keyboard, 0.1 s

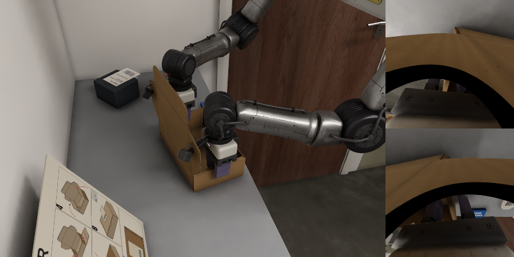R -45 619 849, 0 100 0, -42 0 91, 34. L 56 621 621, 1 100 -1, -42 1 91, 34. Base. Camera 686, -1 62 78, 100 1 0

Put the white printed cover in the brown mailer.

R> d1 r5 w1 L> d2 r6 w1
